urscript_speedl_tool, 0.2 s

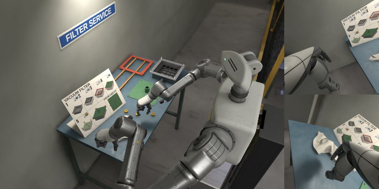R 12 1168 1073, 0 100 0, -98 0 -19, 25, tips 14 22 134, 17 79 136, 7 47 80, -11 43 71. L -173 961 665, 0 100 -1, 96 0 -27, 51, tips 11 -5 134, 16 -97 136, 6 -47 80, -11 -44 72. Base. Camera 1250, 0 68 74, 100 0 0

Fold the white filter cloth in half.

speedl(in_tool([0.089, 0.152, -0.005, -0.02, -0.03, 0.29]), a=5) # right
rq_move(188) # right
set_thumb([0.000, 0.000, 0.000]) # right
set_index([0.001, 0.010, 0.000]) # right
set_middle([0.000, 0.000, 0.000]) # right
set_ring([0.000, 0.000, 0.000]) # right
speedl(in_tool([0.223, -0.054, 0.158, -0.02, 0.03, -0.19]), a=5) # left
rq_move(139) # left
set_thumb([0.000, 0.001, 0.000]) # left
set_index([0.000, 0.012, 0.000]) # left
set_middle([0.000, 0.000, 0.000]) # left
set_ring([0.000, 0.000, 0.000]) # left
set_base([0.000, 0.000, 0.00])
